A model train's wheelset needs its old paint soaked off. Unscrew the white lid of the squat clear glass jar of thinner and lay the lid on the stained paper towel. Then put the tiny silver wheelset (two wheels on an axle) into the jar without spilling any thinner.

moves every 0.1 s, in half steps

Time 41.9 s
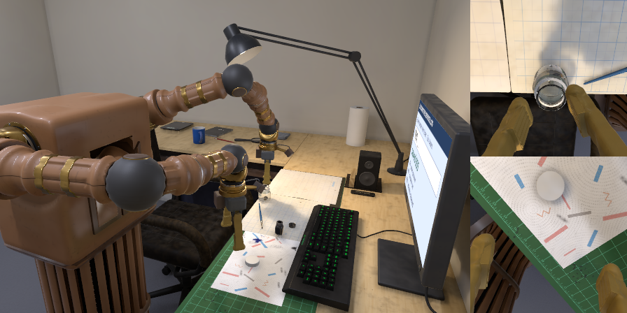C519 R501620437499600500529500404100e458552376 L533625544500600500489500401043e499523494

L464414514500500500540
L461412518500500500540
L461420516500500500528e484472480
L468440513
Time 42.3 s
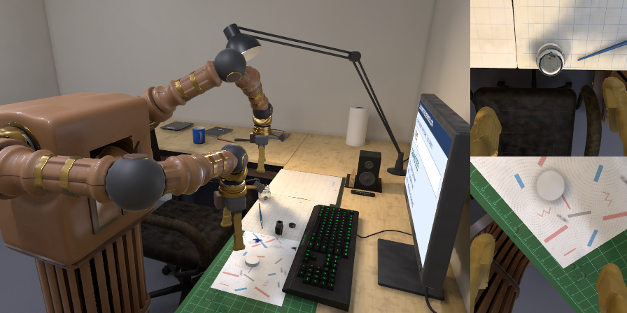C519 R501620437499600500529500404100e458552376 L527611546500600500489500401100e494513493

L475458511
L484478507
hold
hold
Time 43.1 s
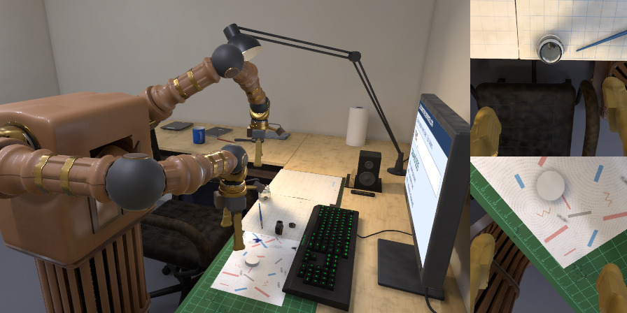C519 R501620437500600500529501404100e458552376 L525607547500600500489500401100e492510493

hold
hold
hold
hold
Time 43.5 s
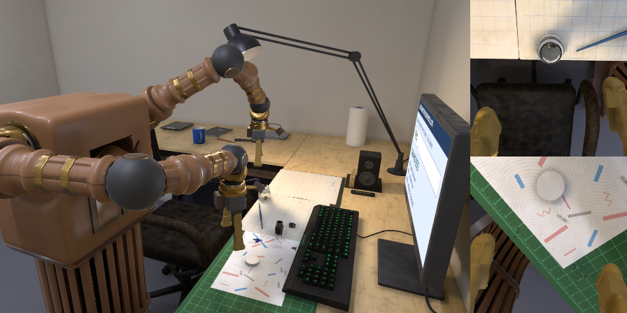C519 R501620437500600500529500404100e458552376 L525607547500600500489500401100e492510492

hold
hold
hold
hold
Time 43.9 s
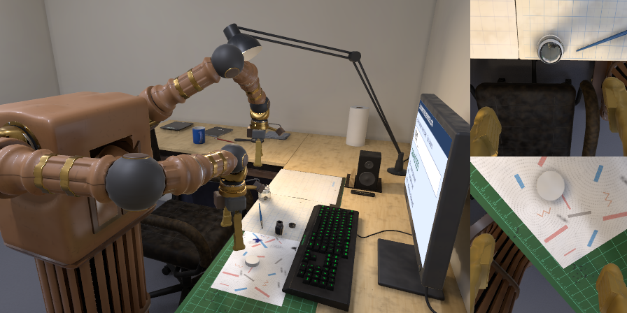C519 R501620437500600500529500404100e458552376 L525607547500600500489500401100e492510492

hold
hold
hold
hold
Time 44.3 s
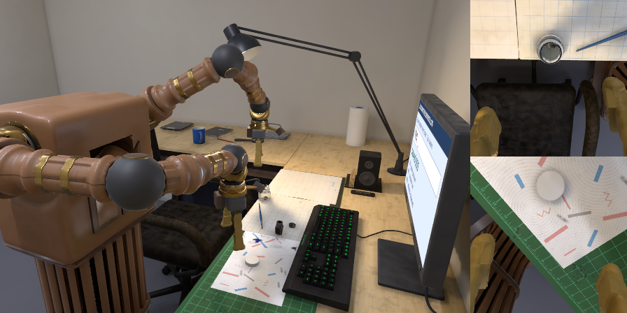C519 R501620437500600500529500404100e458552376 L525607547500600500489500401100e492510492

done
